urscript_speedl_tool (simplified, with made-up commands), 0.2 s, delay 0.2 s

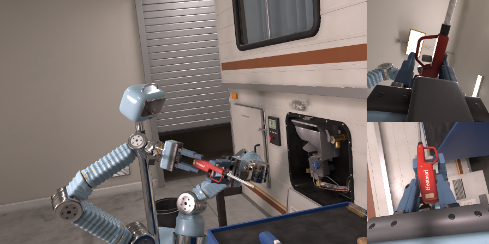R 13 311 1170, 88 29 -38, -32 95 -2, 34. L 57 331 1128, -75 -26 -61, 32 -95 2, 47. Camera 1320, -2 14 99, 99 11 0

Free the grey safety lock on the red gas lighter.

right: speedl(in_tool([0.000, 0.000, 0.000, 0.00, 0.00, 0.00]), a=5)
right: rq_move(254)
left: speedl(in_tool([0.000, 0.000, 0.000, -0.02, 0.00, -0.01]), a=5)
left: rq_move(155)
